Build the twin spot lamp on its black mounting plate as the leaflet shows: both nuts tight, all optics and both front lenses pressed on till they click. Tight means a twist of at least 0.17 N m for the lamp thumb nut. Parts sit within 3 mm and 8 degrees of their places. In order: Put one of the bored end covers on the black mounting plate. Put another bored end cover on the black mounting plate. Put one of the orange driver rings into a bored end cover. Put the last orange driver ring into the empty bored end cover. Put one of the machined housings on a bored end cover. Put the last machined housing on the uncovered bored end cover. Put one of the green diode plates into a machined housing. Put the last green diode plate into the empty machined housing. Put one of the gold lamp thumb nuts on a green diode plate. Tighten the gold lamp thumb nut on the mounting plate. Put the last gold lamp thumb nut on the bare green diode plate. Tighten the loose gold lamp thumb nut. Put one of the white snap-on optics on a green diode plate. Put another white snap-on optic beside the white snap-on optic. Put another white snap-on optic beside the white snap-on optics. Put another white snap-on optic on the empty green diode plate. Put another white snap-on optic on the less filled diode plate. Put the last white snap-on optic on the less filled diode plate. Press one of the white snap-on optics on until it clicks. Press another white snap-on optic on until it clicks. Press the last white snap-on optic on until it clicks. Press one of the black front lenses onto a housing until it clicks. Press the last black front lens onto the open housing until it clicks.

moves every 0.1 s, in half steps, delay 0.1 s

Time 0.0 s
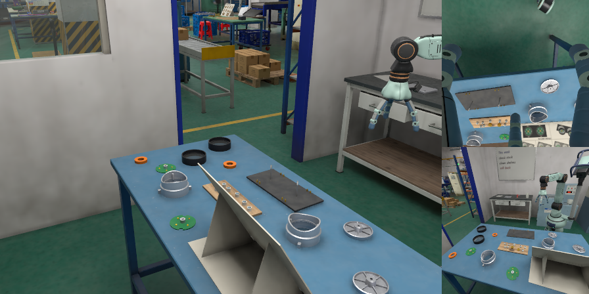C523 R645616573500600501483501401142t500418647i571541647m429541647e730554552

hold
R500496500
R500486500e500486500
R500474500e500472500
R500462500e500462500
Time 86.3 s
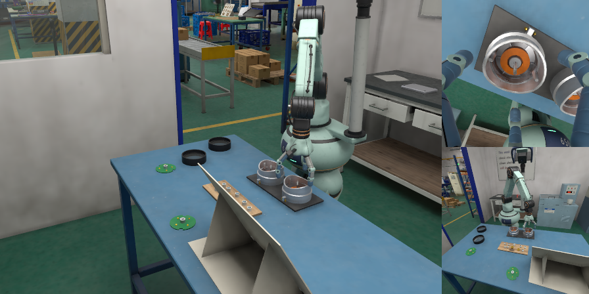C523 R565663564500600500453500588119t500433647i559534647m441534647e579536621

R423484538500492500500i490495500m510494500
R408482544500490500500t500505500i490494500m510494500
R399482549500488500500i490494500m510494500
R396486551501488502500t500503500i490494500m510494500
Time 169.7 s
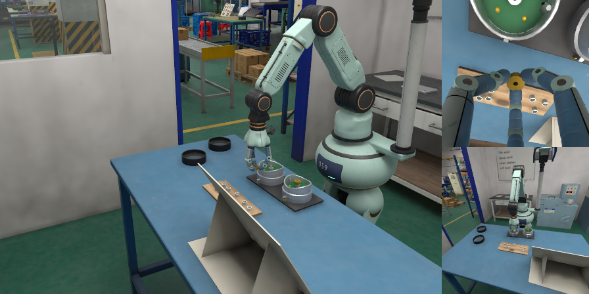C523 R532662582499600500533500406018t500484646i514508646m485509646e583535608

R551500534502462499500
R532500521500476500500
R514500508500488500500
R504500503
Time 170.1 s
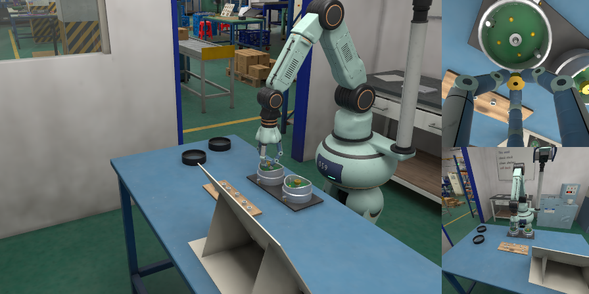C523 R541661588499600499555500417018t500484646i514508646m485509646e589530612

R500500500501500497500
hold
hold
R506500511
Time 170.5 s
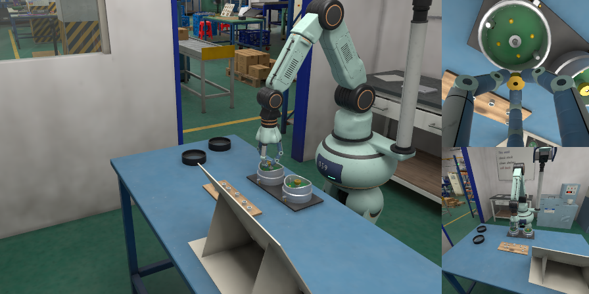C523 R541661588500600500556500417018t500484646i514508646m485509646e589530612

R511500524
R517500534
R519502538
R516504532
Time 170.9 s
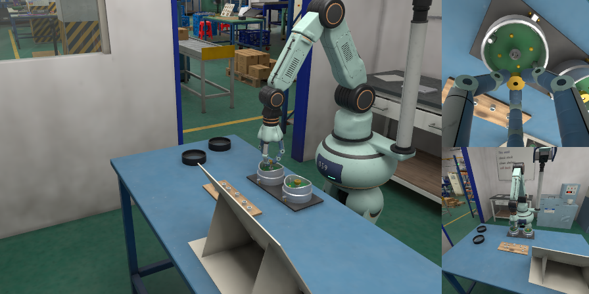C523 R544662594500600500556499417018t500484646i514508646m485509646e590529614

R511506524
R508508514
R504512507501500502500
R502512504
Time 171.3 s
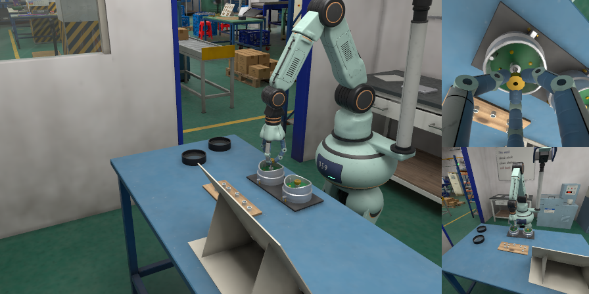C523 R546663598500600500556500417018t500484646i514508646m485509646e591528616

R501510502
R500508500
R500508500
R500510500
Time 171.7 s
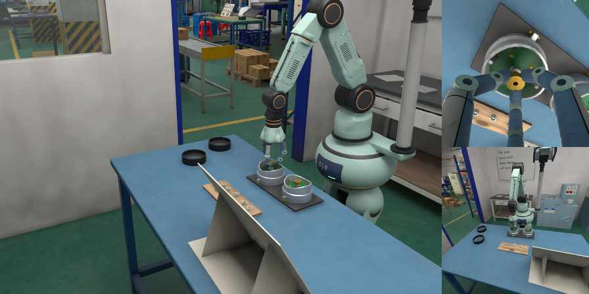C523 R546665598500600500556500417018t500484646i514508646m485509646e590529615

R500512500
R500512500
R500512500
hold
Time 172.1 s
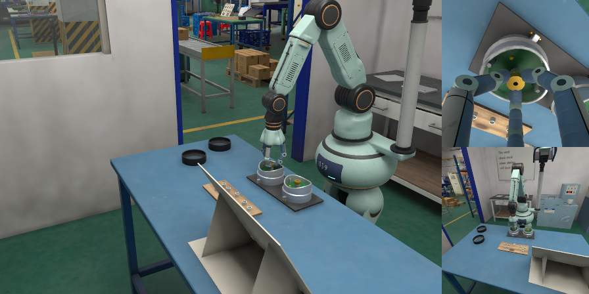C523 R546668598500600500556500417018t500484646i514509646m485509646e588530614

hold
R500504500500548500500t500519490i475487484m524485483
R500504500500596500500t500518490i476487484m523485484
R502502499500616500500t500517491i476488485m522485485
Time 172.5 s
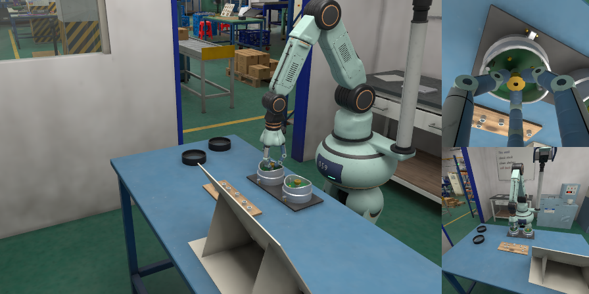C523 R546668598500600500535500406018t500484646i515508646m485510646e588530614

R502502499502618499500
R502504499501616497500i477488486
R502504499500616500500i478488486m522486486
R500502500500616500500t500517491
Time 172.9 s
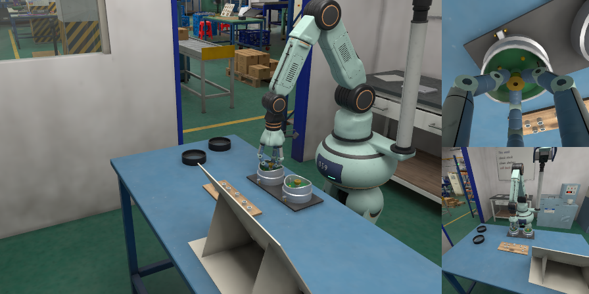C523 R546668598500600500451500413018t500484646i514509646m485509646e587530614

R499502498500616500500
R499504498500616500500
R499504498500618500500
R499502498500618500500
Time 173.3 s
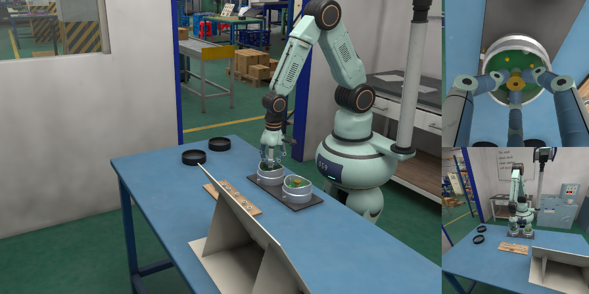C523 R546668598500600500402500480018t500484646i515508646m485509646e587530614

R499502498500616500500
R499504498500616500500
R497504499500616500500
R497502499500618500500
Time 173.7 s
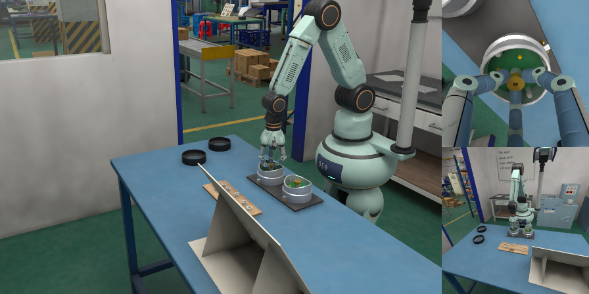C523 R546668598500600500421500561018t500484646i514508646m485509646e587530614

R497502499500618500500
R497504499500616500500
R497504499500616500500
R498502501500616500500
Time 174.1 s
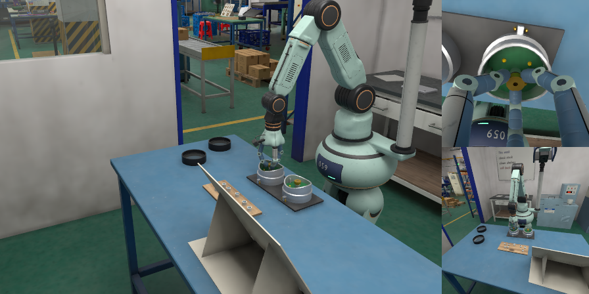C523 R546668598500600500496500600018t500484646i514509646m485509646e587530614

R498502501502616499500
R498504501502616499500
R498504501500608500500
R498502501500568500500
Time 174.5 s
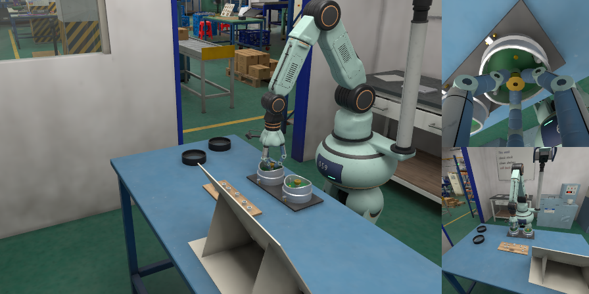C523 R546668598500600500573500568018t500484646i514509646m485509646e587530614

hold
R498504501500504500500
hold
Rt500513494i484491491m517490490
Rt500504498i494497497m506496497
Rt500499500i501500500m499500500
R500502500500496500500t500497500i503501500m498501500
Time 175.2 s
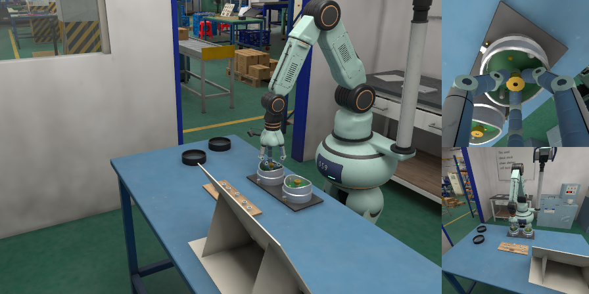C523 R546668598500600500585500553019t500483646i515509646m484510646e587530614

R500502500500492500500t500495500i504502500m496502500
R502502499501484502500t500491500i508504500m493504500
R502502499501470502500
R502500499500436500500m497502500
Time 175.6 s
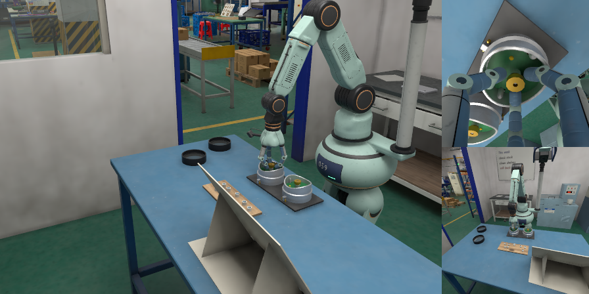C523 R546669598500600500580500561032t500476646i520512646m479512646e587530614

R500500500500402500500i502501500
R498500501500386500500
R500498500500382500500
R500498500499382498500
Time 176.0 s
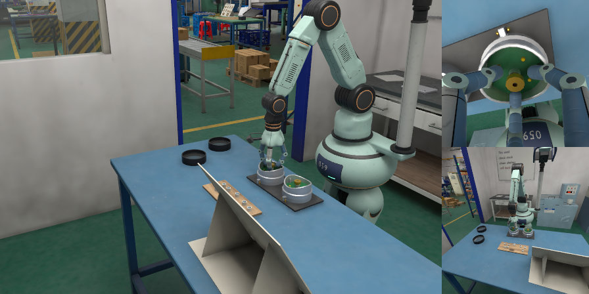C523 R546669598500600500519500598038t500473646i523513646m477514646e587530614

R500500500499382498500
R500502500498382501500
R500500500498384501500
R500498500500382500500
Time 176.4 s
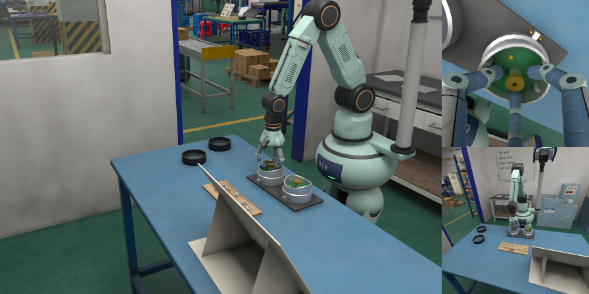C523 R546669598500600500436500577038t500473646i523513646m477514646e587530614

R500500500500382500500
R500500500500380500500
R500500500500382500500
R500500500500382500500
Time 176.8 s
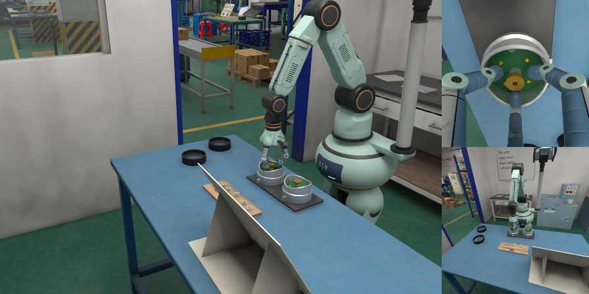C523 R546668598500600500400500499038t500473646i523513646m477514646e587530614

R500500500500380500500
R500500500499382498500
R500500500499382498500
R500500500500382500500
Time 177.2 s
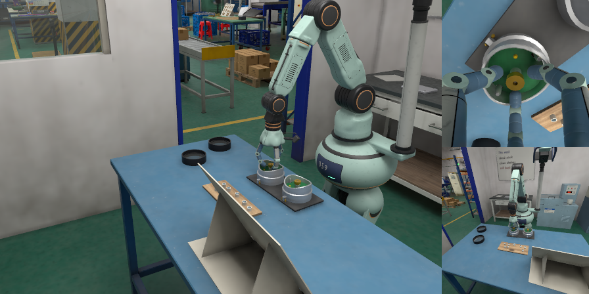C523 R546668598500600500438500421038t500473646i523513646m477514646e587530614

R500500500498384501500
R500500500498384501500
R500498500500382500500
R500498500500382500500
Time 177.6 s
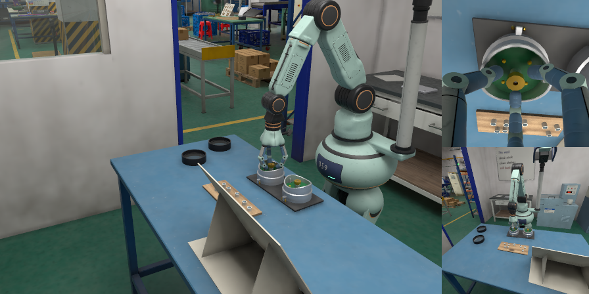C523 R546668598500600500521500402038t500473646i523513646m477514646e587530614

R500500500500382500500
R500500500500382500500
R500500500498382501500
R500500500498382501500
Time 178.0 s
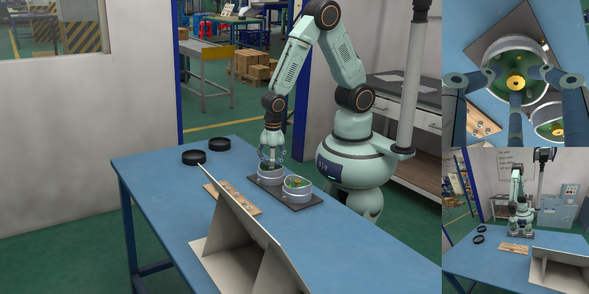C523 R546668598500600500589500455038t500473646i523513646m477514646e587530614

R500500500500390500500
R500500500500430500500
hold
hold
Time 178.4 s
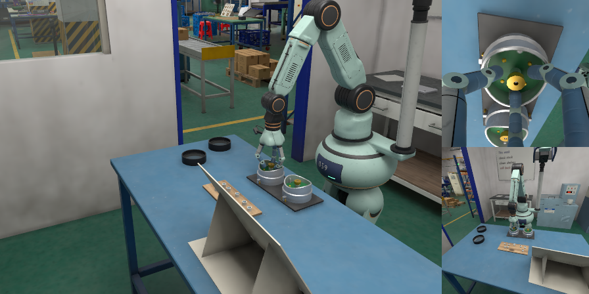C523 R546668598500600500599500517038t500473646i523513646m477514646e587530614

R500500500500500500500
hold
Rt500504500i497498500m504498500
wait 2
Rt500504500i497498500m504498500
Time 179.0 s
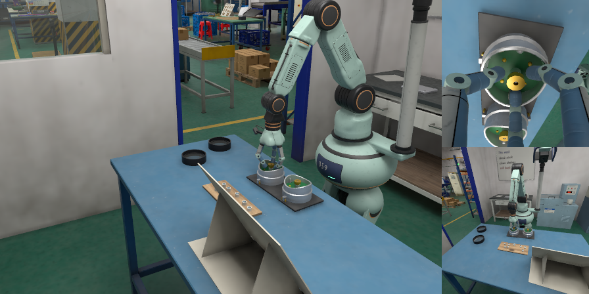C523 R546668598500600500599500517032t500476646i521512646m480512646e587530614

Ri497498500m504498500
Rt500504500i497498500m503498500
Rt500504500i497498500m504497500
Ri497498500m504497500
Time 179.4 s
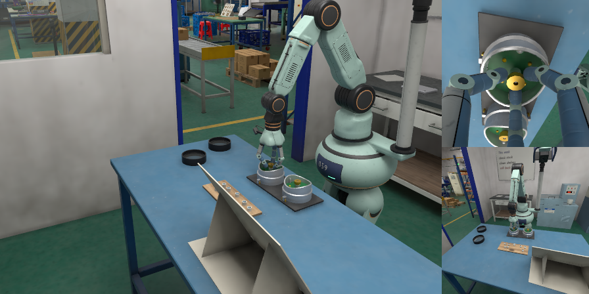C523 R546668598500600500599500517024t500480646i518510646m483510646e587530614

Rt500504500i496498500m499500500
Rt500502499i497498499m504497498
Rt500509496i488494494m513492493
Rt500512494i484491491m518490490
R500500500500504500500
R500500500500528500500i486492492m516491491
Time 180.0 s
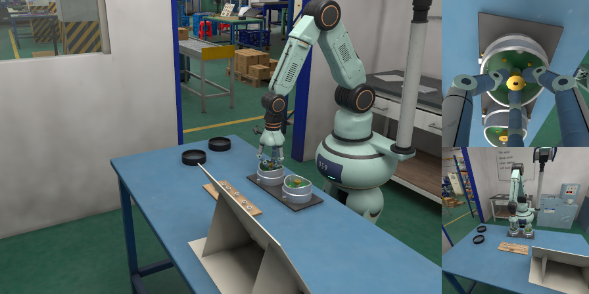C523 R546668598500600500599500517019t500483646i516509646m485509646e587530614

R500500500500556500500i486492492
R500498500500584500500
R501498502500604500500m514490492
R501500502502614499500t500513493i483492490m516489490
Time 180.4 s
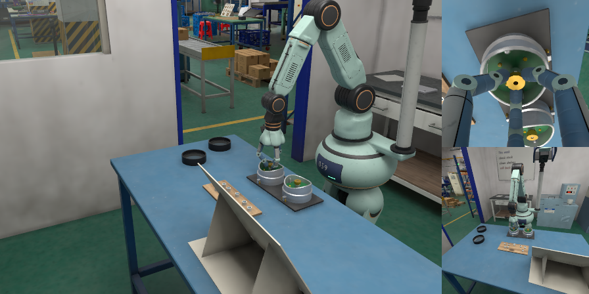C523 R546668598500600500595500468019t500483646i516508646m486509646e587530614

R501500502502616499500t500515493i481491489m518488489
R500500500500616500500t500516491i479490487m521486486
R502498499500616500500
R502498499502616499500
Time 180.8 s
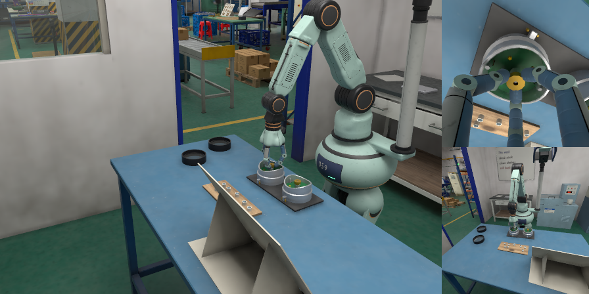C523 R546668598500600500537500407018t500483646i516508646m486509646e587530614

R502500499502614499500
R502498499500614500500
R502498499500616500500
R502500499500616500500
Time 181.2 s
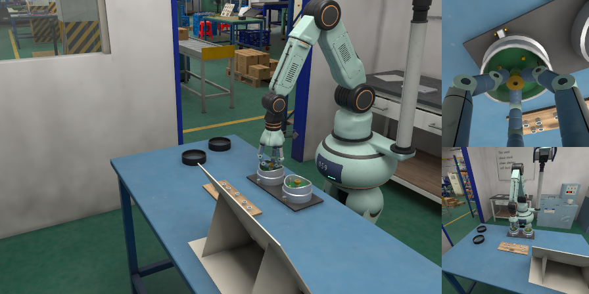C523 R546668598500600500444500417018t500483645i516508645m485509646e587530614

R502498499500616500500
R501498497500616500500
R501498497500614500500
R501498497500616500500t500516492i479491488m520486487
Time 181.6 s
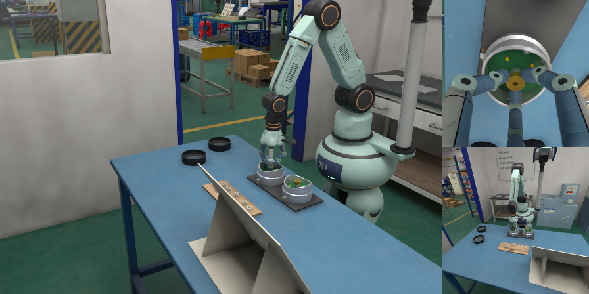C523 R546668598500600500402500479018t500483645i516508645m485509646e587530614

R499498498500616500500
R499498498500616500500
R499498498500616500500
R499498498500616500500
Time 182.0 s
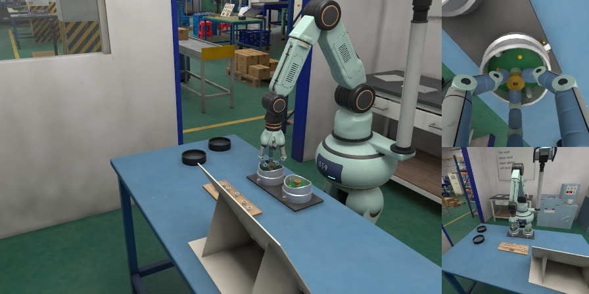C523 R546668598500600500421500561018t500483645i515509645m485508646e587530614

R499498498500616500500
R499498498500616500500
R499498498500616500500
R499498498500614500500
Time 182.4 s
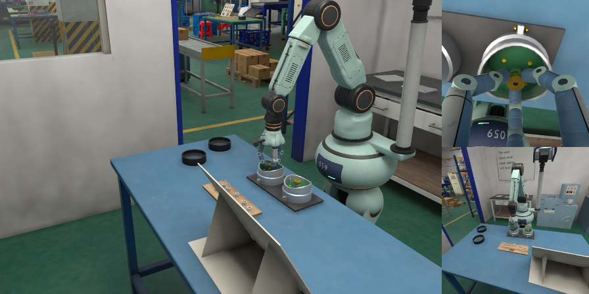C523 R546668598500600500496500600018t500483645i515509645m485508646e587530614

R500500500500616500500
R498498501501616502500
R498498501501608502500
R500498500500568500500
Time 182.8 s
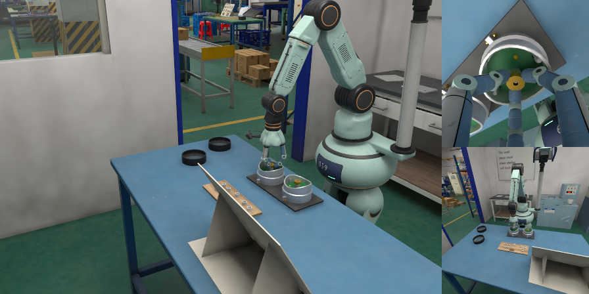C523 R546668598500600500573500569018t500483645i515509645m485509646e587530614

hold
Rt500513493i483491490m518488488
Rt500510495i486493493m515490491
hold
Rt500511495
hold
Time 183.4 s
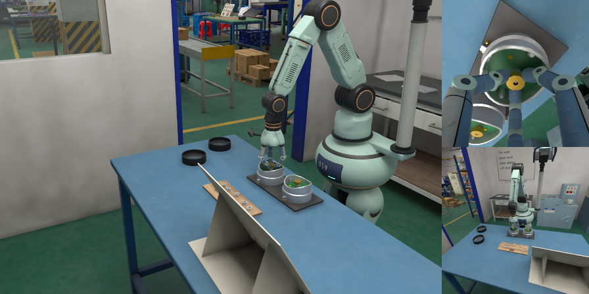C523 R546668598500600500585500553019t500483646i516509646m485509646e587530614

R498498501
hold
Rt500512494i485492491m516490490
Rt500514493i483491490m518489489
Rt500515492i480490488m520487487
Rt500508496i490495495m511493494
R500498500500498500500t500499500i500500501m500500501
R500498500500490500500t500497500i502501500m498501500
R500498500500478500500t500496500i504502500m496502500
R500498500500452500500t500496500
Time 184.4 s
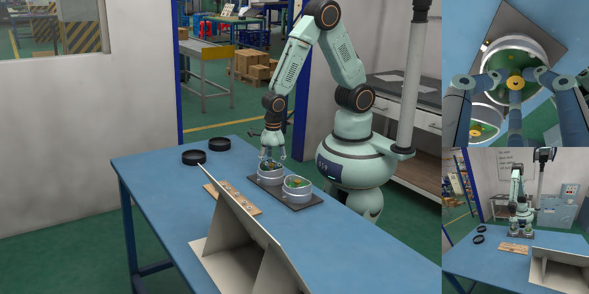C523 R546668598500600500582500557023t500481646i517510646m483510647e587530614

R500500500500420500500t500498500
R500500500500398500500t500498500m498502500
R500500500500392500500i501501500
R500500500498390501500t500498501i501501501m498501500
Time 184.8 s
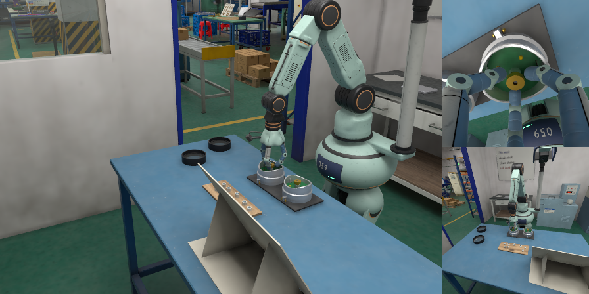C523 R546668598500600500533500594029t500478646i520511646m480511647e587530614

R500500500498390501500i501501501
R500500500500392500500
R500500500500392500500t500499500i501501500
R500500500500390500500
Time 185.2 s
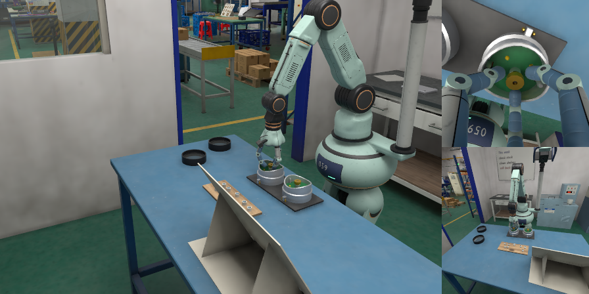C523 R546668598500600500453500588032t500476647i521512647m479512647e588530614

R500500500500390500500
R500500500500390500500
R500500500500390500500
R500500500500390500500
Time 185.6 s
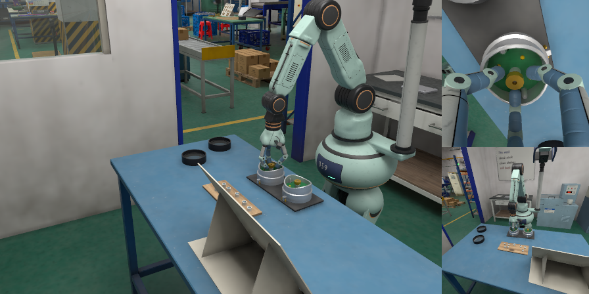C523 R546668598500600500403500526033t500475646i522513647m479512647e588530614

R500500500499390498500
R500500500499392498500
R500500500500390500500
R500500500500390500500
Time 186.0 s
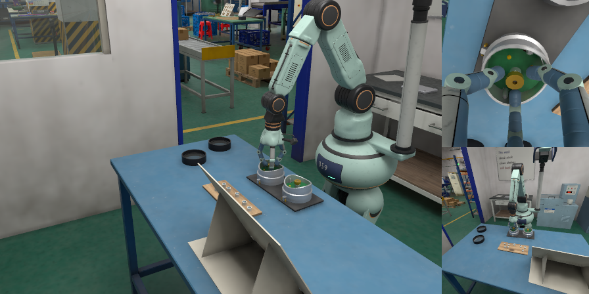C523 R546668598500600500415500447033t500475646i522513647m479512647e587530614

R500500500500390500500
R500500500498390501500
R500500500498390501500
R500500500500390500500
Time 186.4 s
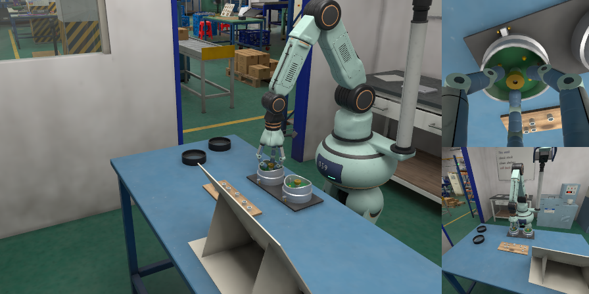C523 R546668598500600500482500402033t500475646i522513647m479512647e587530614

R500500500500390500500
R500500500500390500500
R500500500500390500500
R500500500500392500500
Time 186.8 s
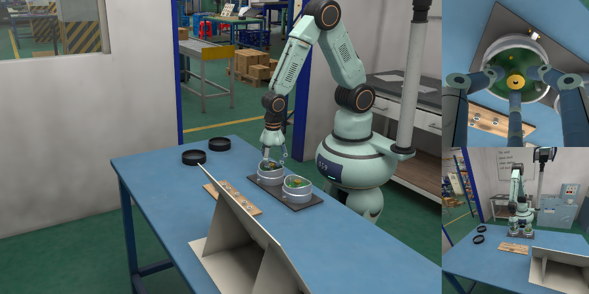C523 R546668598500600500560500420033t500475646i522513647m479512647e587530614

R500500500498390501500
R500500500498388501500
R500500500500392500500
R500500500500414500500
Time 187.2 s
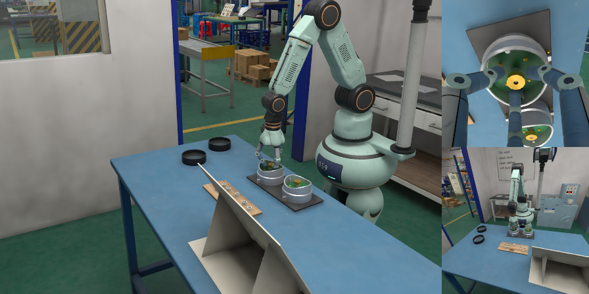C523 R546668598500600500599500490033t500475646i522513647m479512647e587530614

R500500500500458500500
hold
hold
hold
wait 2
